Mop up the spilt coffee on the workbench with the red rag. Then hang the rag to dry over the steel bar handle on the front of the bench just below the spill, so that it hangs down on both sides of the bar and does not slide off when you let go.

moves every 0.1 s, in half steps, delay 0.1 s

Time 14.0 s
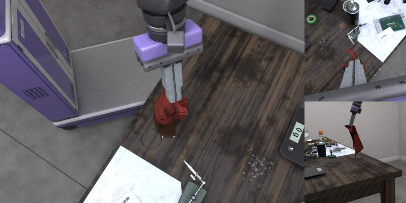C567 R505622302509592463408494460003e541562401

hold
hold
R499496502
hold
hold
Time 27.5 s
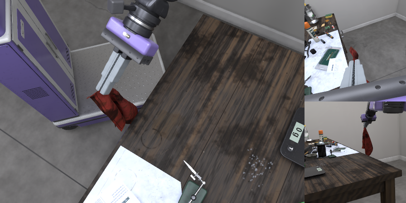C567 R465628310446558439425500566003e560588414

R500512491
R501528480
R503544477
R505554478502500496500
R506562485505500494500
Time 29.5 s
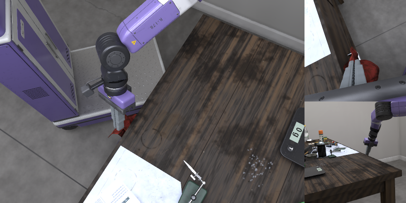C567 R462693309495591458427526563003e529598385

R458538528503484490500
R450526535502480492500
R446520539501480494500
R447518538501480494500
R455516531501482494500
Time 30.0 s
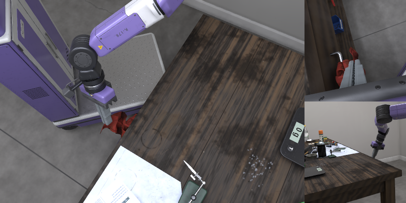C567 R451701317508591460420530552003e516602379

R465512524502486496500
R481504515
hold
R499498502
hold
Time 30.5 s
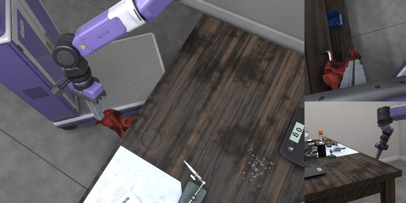C567 R444703321513591462416531545003e507605376

hold
hold
hold
hold
hold
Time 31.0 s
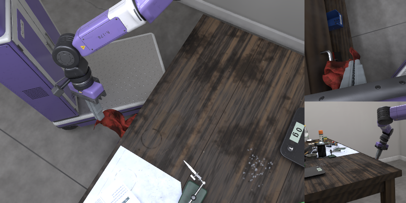C567 R444703321513591462416531545003e507605376

hold
hold
hold
hold
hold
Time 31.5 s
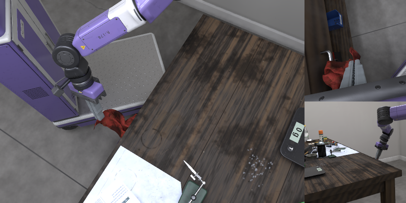C567 R444703321513591462417531545003e507605376

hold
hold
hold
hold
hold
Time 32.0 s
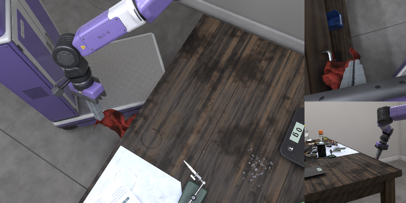C567 R444703321513591462417531545003e507605376

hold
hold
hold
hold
R499514502
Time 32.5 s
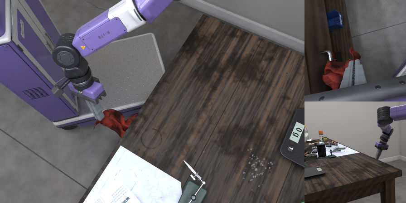C567 R444703321513591462417531545003e507605376

R501530503
R501544503e492538503
R502554501
R506558501
R513556498
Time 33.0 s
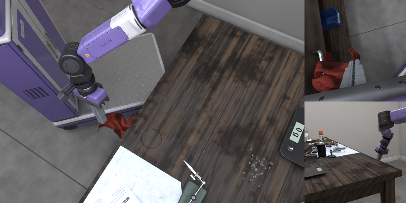C567 R445715321513591462416531545003e506612377

R516552495
R523548491
R529544488
R530540486
R528530485
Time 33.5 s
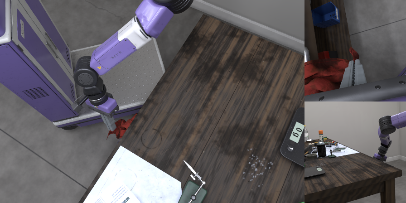C567 R452730318513591462417531545003e506622379

R523520490
R514510494
hold
hold
hold
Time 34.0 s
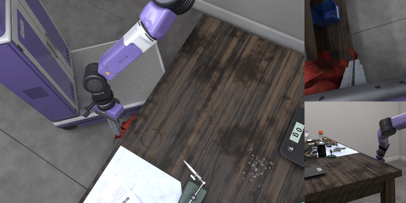C567 R455733316513591462417531545003e507624380

hold
hold
hold
hold
hold
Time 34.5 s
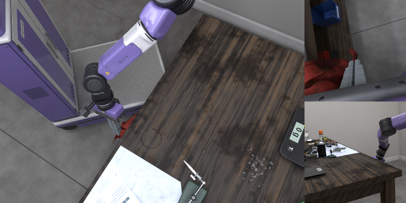C567 R455733316513591462416531545003e507624380

hold
hold
R499498502500500500525
hold
hold
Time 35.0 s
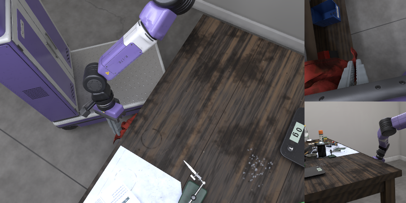C567 R455733316513591462416531545028e507624380

hold
hold
hold
R488492510500500500540
R476486521500500500540
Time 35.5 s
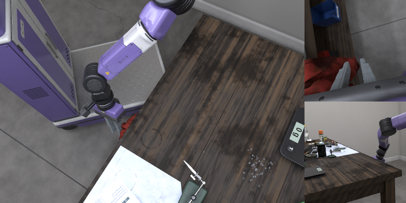C567 R454733317513591462416531546028e507624380

R462480534498500499540
R454472541498500499540
R456454540500500500540
R466438534500500500526
R481426524
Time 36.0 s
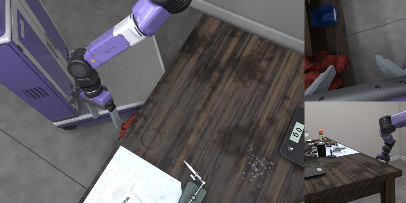C567 R444723327513591461416531545110e505618378

R494418512
R501414507e518454496
R503414506
R503416506
R502422505
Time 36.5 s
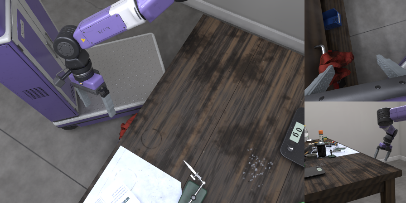C567 R444702329513591461417531545110e509607377

R502440505
R501458503
R500478500
R499492502
hold
